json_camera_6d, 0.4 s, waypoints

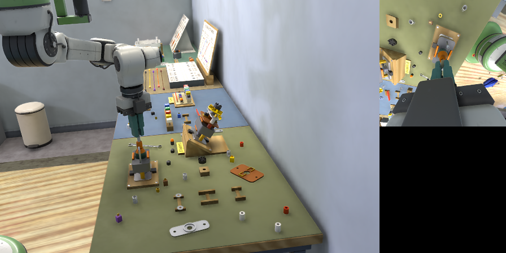R -163 17 1101, 6 91 40, -80 29 -52, 9. Base. Camera 608, -6 -91 -40
{"arm": {"position": [-0.163, 0.017, 1.101], "rotation": [0.594, 0.290, -0.750, -0.802, 0.286, -0.525], "gripper": 0.009}, "base": [0.000, 0.000, 0.000]}

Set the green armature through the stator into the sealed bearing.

{"arm": {"position": [-0.163, 0.035, 1.109], "rotation": [0.594, 0.290, -0.750, -0.802, 0.285, -0.525], "gripper": 0.000}, "base": [0.000, 0.000, 0.000]}
